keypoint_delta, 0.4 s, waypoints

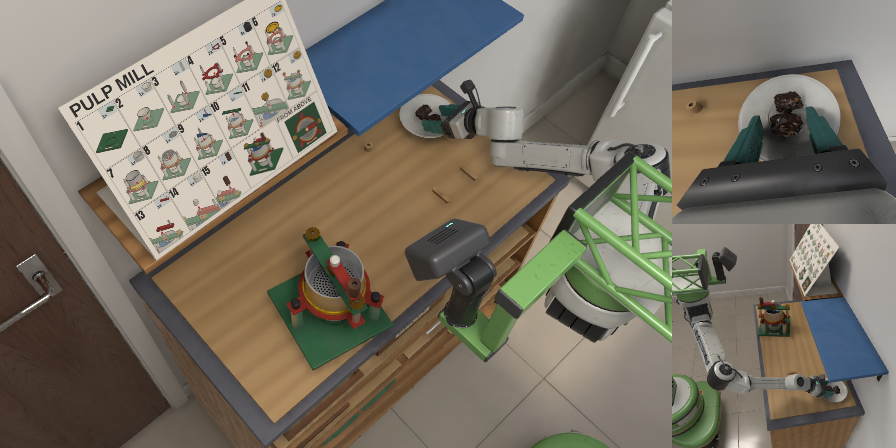R 261 1316 1141, -60 57 56, 68 0 73, 60. Base. Camera 1359, 0 85 53, 100 0 0

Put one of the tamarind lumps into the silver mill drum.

R496504504503500503497500497 B500500500
